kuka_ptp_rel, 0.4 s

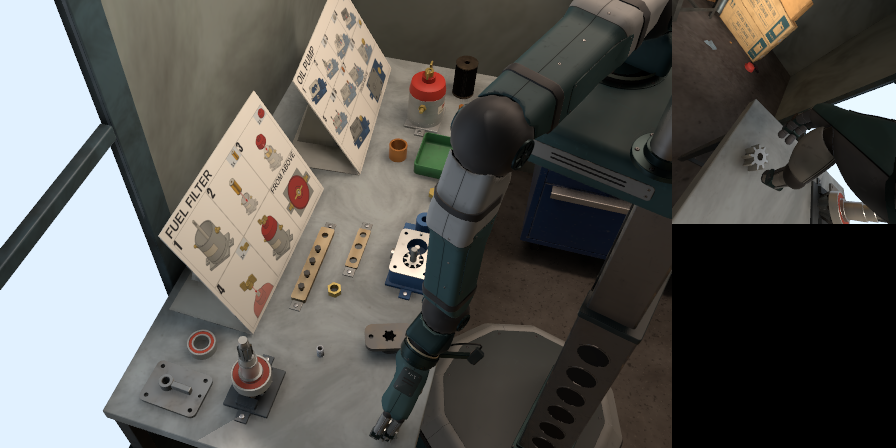R joints -79 89 92 -41 -22, 155 486 73, 23 4 -97, -10 99 2, 54, tips 15 12 124, 23 82 126, 6 81 125. Torso joints 980. Camera -69 938 1207, 37 -52 -77, -83 -56 -2

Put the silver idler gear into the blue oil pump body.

PTP_REL {A1 -0.32, A2 -0.12, A3 -0.30, A4 0.94, A5 0.06}
GRIP(54.1)
